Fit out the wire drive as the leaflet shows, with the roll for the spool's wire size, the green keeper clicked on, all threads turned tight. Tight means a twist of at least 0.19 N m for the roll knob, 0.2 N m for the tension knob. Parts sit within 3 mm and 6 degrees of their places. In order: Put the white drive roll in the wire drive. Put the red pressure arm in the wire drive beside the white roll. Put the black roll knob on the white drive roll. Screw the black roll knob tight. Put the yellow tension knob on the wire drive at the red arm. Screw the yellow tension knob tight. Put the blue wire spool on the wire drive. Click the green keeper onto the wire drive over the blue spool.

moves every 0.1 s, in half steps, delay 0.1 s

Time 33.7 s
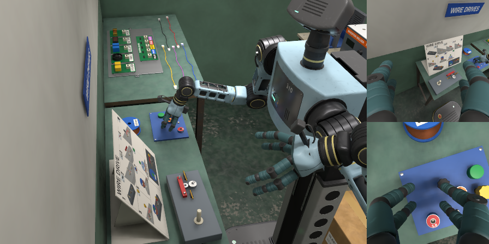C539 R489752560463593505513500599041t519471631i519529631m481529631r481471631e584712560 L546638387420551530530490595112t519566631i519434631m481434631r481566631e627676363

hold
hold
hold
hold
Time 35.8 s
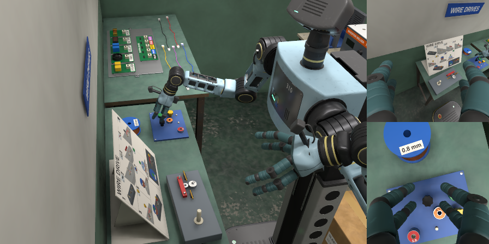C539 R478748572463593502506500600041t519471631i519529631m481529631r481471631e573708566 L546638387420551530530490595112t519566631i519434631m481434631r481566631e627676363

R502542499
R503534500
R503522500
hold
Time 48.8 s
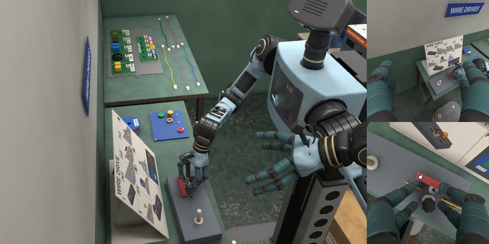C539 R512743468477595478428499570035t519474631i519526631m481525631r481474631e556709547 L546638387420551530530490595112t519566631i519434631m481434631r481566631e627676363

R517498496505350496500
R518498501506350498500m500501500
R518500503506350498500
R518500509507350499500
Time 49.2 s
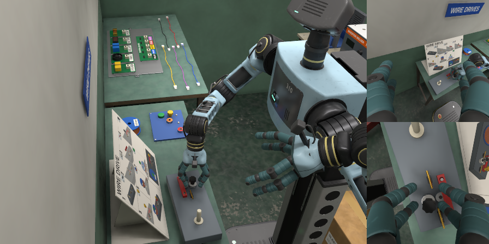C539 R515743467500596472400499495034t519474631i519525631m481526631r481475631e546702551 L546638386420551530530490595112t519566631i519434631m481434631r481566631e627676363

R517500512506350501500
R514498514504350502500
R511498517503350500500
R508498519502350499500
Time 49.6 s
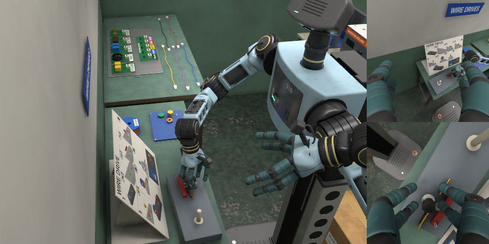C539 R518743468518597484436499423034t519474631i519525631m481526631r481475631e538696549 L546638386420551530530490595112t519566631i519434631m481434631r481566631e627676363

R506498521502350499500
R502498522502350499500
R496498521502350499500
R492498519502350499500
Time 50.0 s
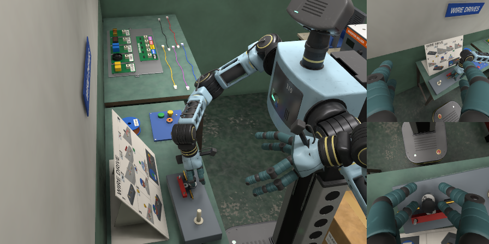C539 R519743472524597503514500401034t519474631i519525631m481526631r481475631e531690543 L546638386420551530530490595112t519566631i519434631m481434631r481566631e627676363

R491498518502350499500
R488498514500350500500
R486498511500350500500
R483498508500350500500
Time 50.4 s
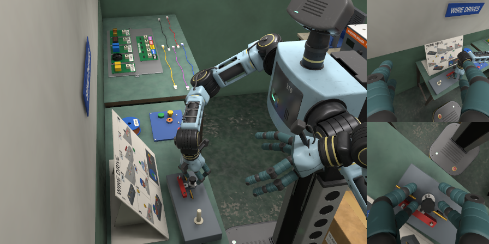C539 R517743474514597520583500444034t519474631i519525631m481526631r481475631e527684538 L546638386420551530530490595112t519566631i519434631m481434631r481566631e627676363

R483498504502350499500e478460495
R483500501503354500500e478458502
R484500500503364500500
R489498499500382500500
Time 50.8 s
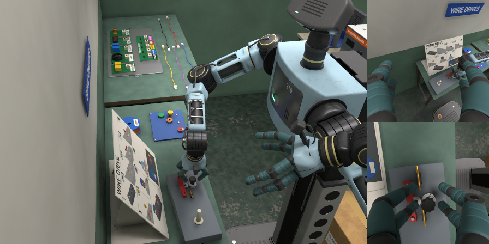C539 R513743475494597524598500522034t519474631i519525631m481526631r481475631e524678537 L546638386420551530530490595112t519566631i519434631m481434631r481566631e627676363

R492498499500420500500
hold
hold
R501500502500494500500
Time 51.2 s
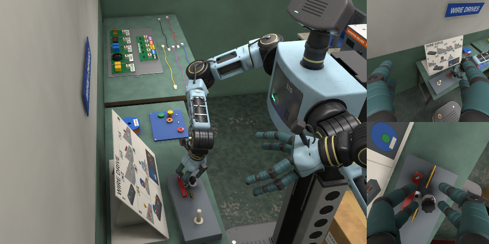C539 R512743474485597520580500560034t519474631i519525631m481526631r481475631e522674538 L546638387420551530530490595112t519566631i519434631m481434631r481566631e627676363

hold
hold
Rt500505500i500495500m500495500r500504500
hold
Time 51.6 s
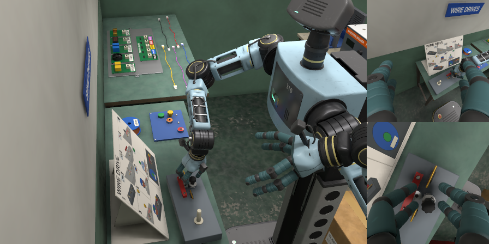C539 R512743474484597519578500562034t519475631i519525631m481526631r481475631e522674538 L546638386420551530530490595112t519566631i519434631m481434631r481566631e627676363

Rt500505500r500504500
Rt500505500i500495500m500495500r500504500
Rm500496500r500504500
Rt500504498i500494498m500494498r500506498
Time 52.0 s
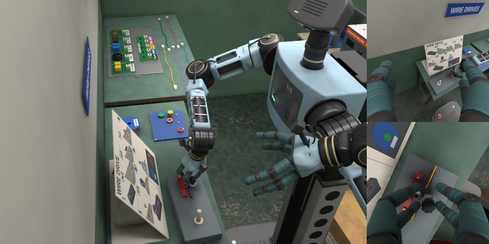C539 R512743474485597519578500562023t519480631i519520631m481521631r481479631e522674539 L546638386420551530530490595112t519566631i519434631m481434631r481566631e627676363

Rt500515493i500477489m500476489r500524490
Rt500524487i500464478m500462477r500537478
Rt500522488i500468479m500461476r500538476
Rt500490505i500513506m500499501r500500501
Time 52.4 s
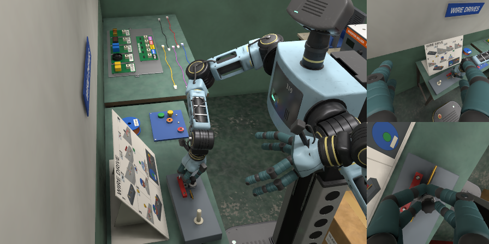C539 R512743474485597519578500562000t519493626i519503624m481518630r481483630e522674538 L546638386420551530530490595112t519566631i519434631m481434631r481566631e627676363

Rt500489505i500515506
Ri500515506m500499501
R503498503500506500500i500509503r500502501
R505500503500528500500m500497500
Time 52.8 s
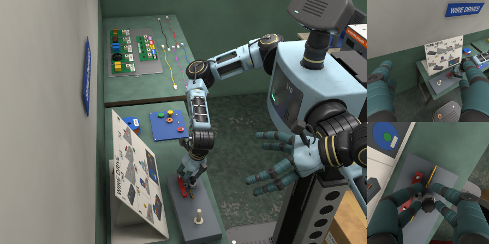C539 R512743474485597519578500562016t519483631i519516630m481519632r481481631e522674538 L546638386420551530530490595112t519566631i519434631m481434631r481566631e627676363

R508500507500560500500i500501501m500496500r500503500
R513500507500596500500m500496499
R516500507500624500500i500499500m500495499
R519500505500642500500r500504499
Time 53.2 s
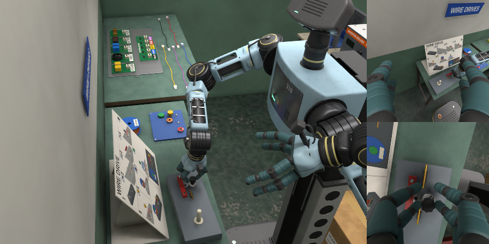C539 R513743475492597523595500531019t519482631i519518631m481519632r481481632e523676538 L546638386420551530530490595112t519566631i519434631m481434631r481566631e627676363

R520500499500650500500t500501500m500495498r500504498
R520500497500654500500r500505498
R519500492500654500500m500494498
R515500490500654500500e521532519
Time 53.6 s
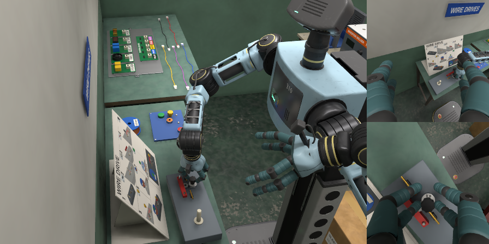C539 R517743474512597521588500452018t519483631i519517631m481519632r481481632e526682537 L546638386420551530530490595112t519566631i519434631m481434631r481566631e627676363

R513500487500654500500m500494498r500506498
R509500485500654500500
R507500484500654500500m500494498r500507498
R502500483500654500500
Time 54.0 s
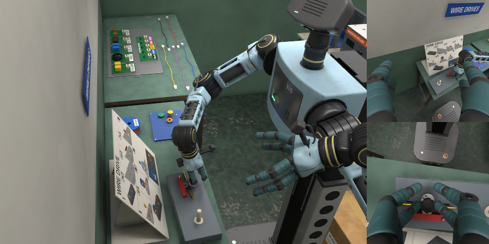C539 R519743472524597505522500402018t519483631i519517631m481518632r481481632e530688541 L546638386420551530530490595112t519566631i519434631m481434631r481566631e627676363

R499500483500654500500r500508497
R493498485497656500500m500493497
R492500486497656500500r500508497
R488500489497656500500r500508497
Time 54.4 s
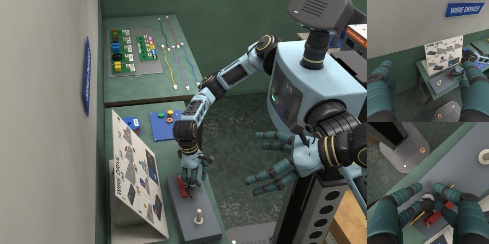C539 R518743468519597486441500420018t519483631i519517631m481518631r481481631e535694546 L546638386420551530530490595112t519566631i519434631m481434631r481566631e627676363

R485498491497654500500r500509497
R483498495498654501500m500492498
R483498498498654501500r500509498e546534496
R483498504498656501500m500491498
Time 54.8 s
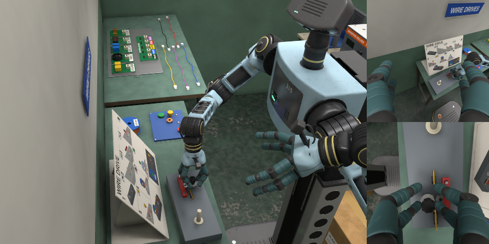C539 R515743466502597476400500492017t519483631i519517631m481519631r481482631e543700549 L546638386420551530530490595112t519566631i519434631m481434631r481566631e627676363

R483498508498656501500
R486498511498656501500m500490497
R488498514498654501500r500509497
R491498518498656501500m500489497e546530440
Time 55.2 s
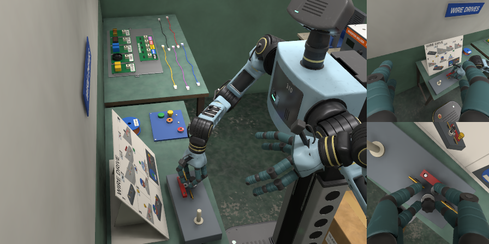C539 R512743468483597482429501570017t519483631i519517631m481519632r481482631e551706546 L546638386420551530530490595112t519566631i519434631m481434631r481566631e627676363

R494498518501654502500r500509497e543524432
R498498517501642502500e545520425
R501498514501622502500m500489496r500510497e558518415
R503498510501582502500m500488496e551514433
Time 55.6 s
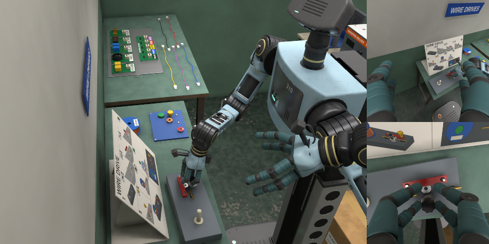C539 R510743471476597500502501600017t519483631i519517631m481519632r481482631e559710536 L546638386420551530530490595112t519566631i519434631m481434631r481566631e627676363

R503498507501546502500
Rm500487496
hold
Rm500487495
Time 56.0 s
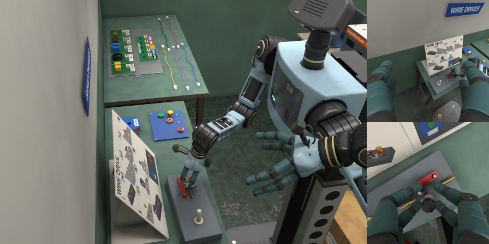C539 R510743472476597507529500596017t519483631i519517631m481519632r481482631e565712529 L546638386420551530530490595112t519566631i519434631m481434631r481566631e627676363

Rm500486495r500510496
Rt500493500i500506500m500492496r500504497
Rt500491500i500508500m500496496r500500497
Rm500497496r500499497
Rm500498497r500499498
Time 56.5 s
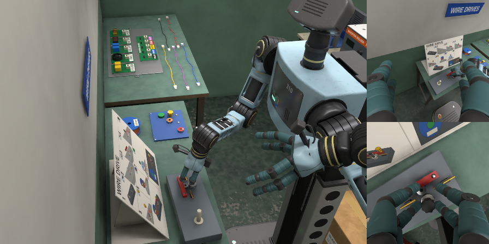C539 R510743472476597507530500595027t519478631i519521631m481519631r481481631e565712528 L546638387420551530530490595112t519566631i519434631m481434631r481566631e627676363

Ri500502500m500499498r500498499
Rm500500499r500497500
Rm500501500r500495502
Rm500502501
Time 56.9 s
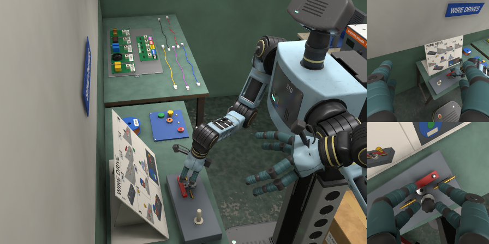C539 R510743472476597507530500596034t519474631i519525631m481521629r481478629e565712528 L546638386420551530530490595112t519566631i519434631m481434631r481566631e627676363

R501498502500496500500m500502501
R500498497500472500500m500503502r500498501e508502501
R501500494500442500500m500503501
R502500490500406500500m500503501
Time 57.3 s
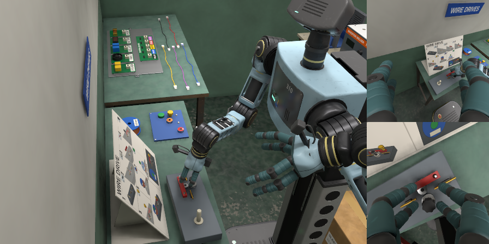C539 R510743471476597505522500597034t519474631i519525631m481523630r481475631e565712528 L546638386420551530530490595112t519566631i519434631m481434631r481566631e627676363

R503500487500378500500e462492564
R507500487500360500500e449484574
R510500487500352500500e442478572
R514500489500348500500
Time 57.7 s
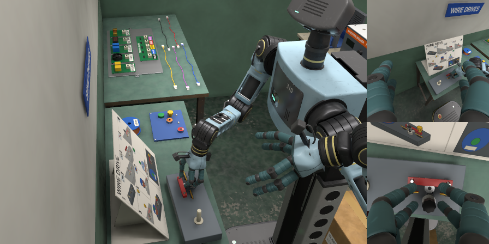C539 R511743469477597490458499591035t519474631i519525631m481525631r481474631e561712536 L546638386420551530530490595112t519566631i519434631m481434631r481566631e627676363

R515498490499348498500
R518498493499348498500
R519498498499348498500
R520498502499348498500
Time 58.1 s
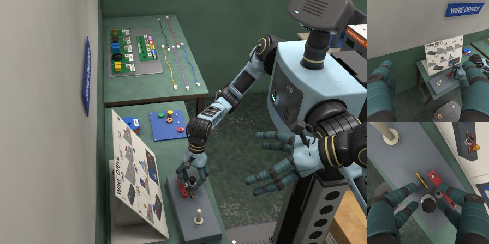C539 R513743466492597477405499530035t519474631i519525631m481525631r481474631e553707545 L546638386420551530530490595112t519566631i519434631m481434631r481566631e627676363

R521498506499348498500
R519498511499348498500
R517500515500348497500
R514498517502348499500
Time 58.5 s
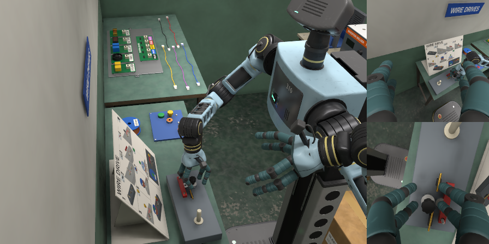C539 R517743467512597479414499449035t519474631i519525631m481525631r481474631e544701547 L546638386420551530530490595112t519566631i519434631m481434631r481566631e627676363

R509498518500348497500
R506498521500348497500
R503498520500348497500
R499498521500348500500
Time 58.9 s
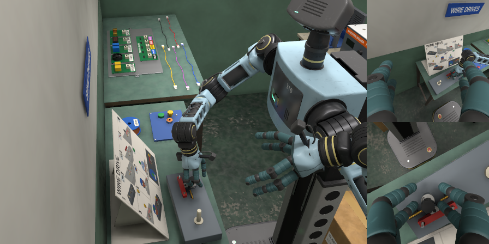C539 R519743470524597495481500402035t519474631i519525631m481525631r481474631e536695544 L546638386420551530530490595112t519566631i519434631m481434631r481566631e627676363

R496498521500348500500
R494498521500348500500
R489498519502348499500
R487498516502348499500
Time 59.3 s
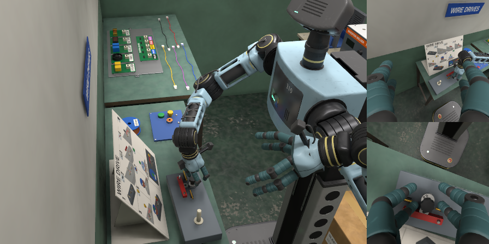C539 R518743473519597514561500420035t519474631i519525631m481525631r481474631e530689539 L546638386420551530530490595112t519566631i519434631m481434631r481566631e627676363

R483498511502348499500
R484498505500348500500
R483498504501350502500
R486498501501362502500
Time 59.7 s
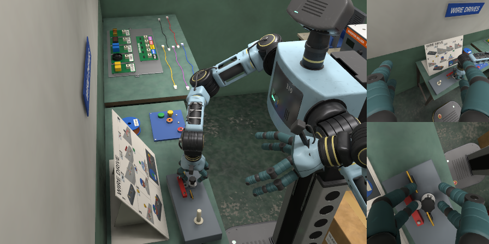C539 R515743475502597524600500492035t519474631i519525631m481525631r481474631e526683537 L546638386420551530530490595112t519566631i519434631m481434631r481566631e627676363

R486498498501382502500e481464508
R492498499502420499500
R496500501502456499500
hold
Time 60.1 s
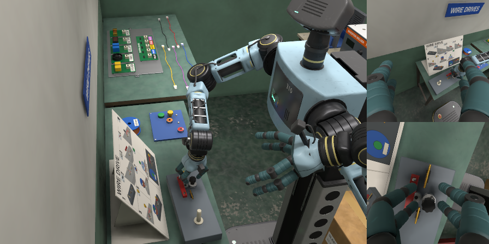C539 R512743474487597521586500550035t519474631i519525631m481525631r481474631e523678538 L546638386420551530530490595112t519566631i519434631m481434631r481566631e627676363

hold
hold
hold
Rt500504500i500495500m500496500r500505500
hold
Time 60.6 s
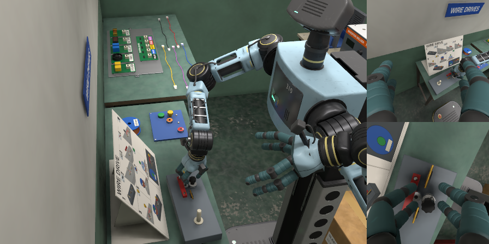C539 R512743474487597521584500554034t519474631i519525631m481525631r481474631e523677538 L546638386420551530530490595112t519566631i519434631m481434631r481566631e627676363

Rt500504500i500495500m500496500r500505500
Rt500504500i500495500m500496500r500505500
Rt500504500m500496500r500504500
Rt500501500i500499500m500499500r500501500
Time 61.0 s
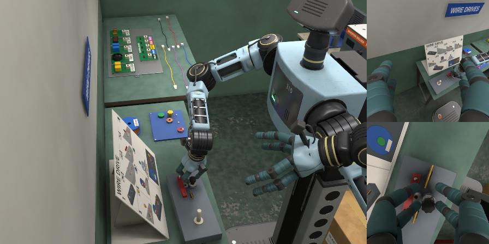C539 R512743474487597521584500554023t519480631i519519631m481521631r481480631e523677538 L546638386420551530530490595112t519566631i519434631m481434631r481566631e627676363

Rt500510496i500483493m500483494r500517493
Rt500522489i500466480m500466481r500535480
Rt500530482i500458467m500455467r500545466
Rt500518489i500473480m500459472r500541471
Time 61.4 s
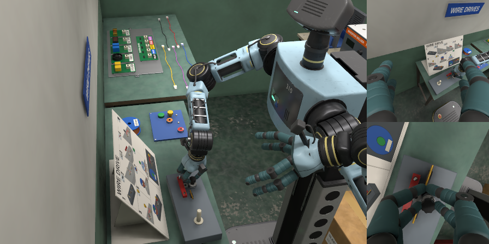C539 R512743474487597521584500554000t519492626i519502624m481518630r481483630e523677538 L546638386420551530530490595112t519566631i519434631m481434631r481566631e627676363

Rt500491505i500516507m500500501r500499501
Rt500490505
Rt500490504i500516506m500499501
Rt500495502
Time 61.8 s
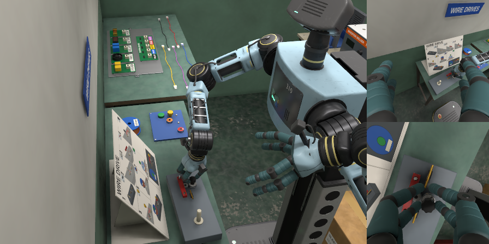C539 R512743474487597521584500554011t519485630i519512629m481520631r481481631e523677538 L546638386420551530530490595112t519566631i519434631m481434631r481566631e627676363

R501500502498504501500i500504501m500497500r500502500
R505500503498528501500m500496500r500503500
R508500504498560501500
R512500506500596500500t500501500i500499501r500503500
